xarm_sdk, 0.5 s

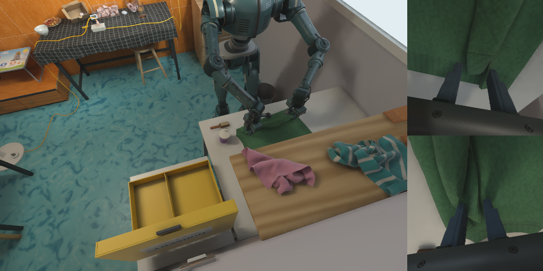R 560 -139 785, 0 -1 -100, 99 17 0, 24. L 532 158 795, -3 21 -98, -99 -17 -1, 36. Base. Camera 1043 -532 1730, -49 11 -86, 27 96 -3
right.set_servo_cartesian([559.6, -139.2, 784.9, 179.9, 0.5, 99.6])
right.set_gripper_position(185)
left.set_servo_cartesian([532.1, 158.3, 795.5, -179.4, 12.3, -80.3])
left.set_gripper_position(275)
base.move(0.0, 0.0, 0.0)

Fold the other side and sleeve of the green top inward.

right.set_servo_cartesian([559.4, -139.6, 825.1, 179.9, 0.5, 99.1])
right.set_gripper_position(216)
left.set_servo_cartesian([531.0, 165.9, 839.2, -179.5, 11.6, -80.8])
